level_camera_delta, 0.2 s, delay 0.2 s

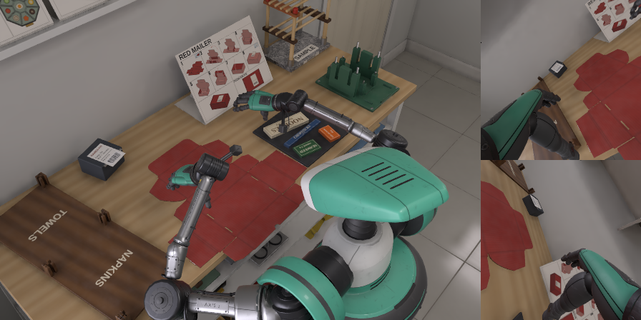R 40 1162 1378, -26 83 49, -93 -35 9, 96, tips 15 -12 123, 21 106 124, 4 106 125, -13 107 122, -28 104 102. L -131 1064 910, 0 100 0, 72 0 -69, 96, tips 15 12 123, 21 -106 124, 4 -106 125, -13 -107 122, -28 -104 102. Base. Camera 1330, 0 71 70, 100 0 0

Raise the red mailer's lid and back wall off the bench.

R512533471457504499500t500500500i500500500m500500500r500500500l500500500 L500500500 B500500500
